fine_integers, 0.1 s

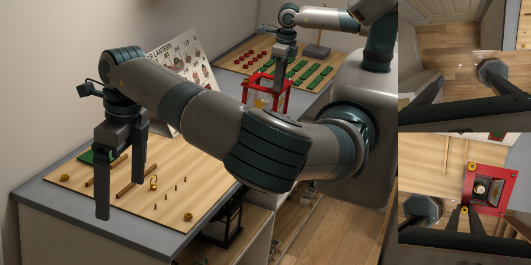R 405 -640 198, 1 0 -100, -7 -100 0, 24. L 426 476 392, 0 0 -100, 0 -100 0, 128. Base. Camera -44 1377 1068, 30 -83 -47, -92 -38 8
40472,-63967,19846,31387,-1079,101,2398,42631,47576,39164,31412,14,-27,12800,0,0,0

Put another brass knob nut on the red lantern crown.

40509,-63963,19520,31388,-1077,114,1976,42619,47581,39166,31409,15,-11,12800,2,-2,0
